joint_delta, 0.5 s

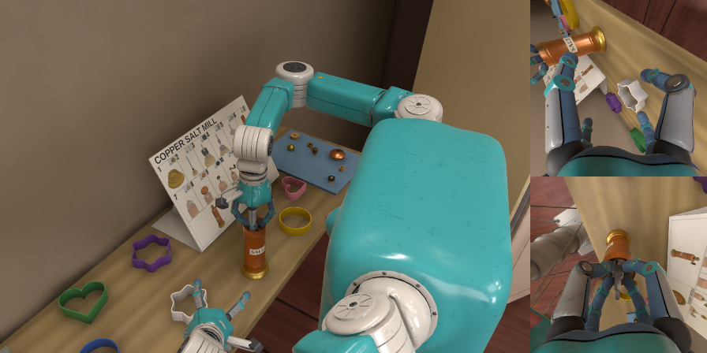R joints 85 35 -71 117 -90 91 -12, 340 -62 985, 0 0 -100, 33 -94 0, 20, tips 0 -16 123, 16 0 123, 0 18 123, -18 0 123. L joints 59 77 -91 135 31 -12 66, 338 145 909, 28 -77 -58, -66 28 -69, 105, tips 0 46 122, 73 0 123, 0 -73 123, -51 0 123. Torso joints 459. Base. Camera 56 627 1697, 28 -74 -62, -93 -36 1

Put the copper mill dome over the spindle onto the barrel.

R510502510499514507501501t500500500i501500500m500501499r500500500 L500500500500500500500501t500500500r500500500 B500500500
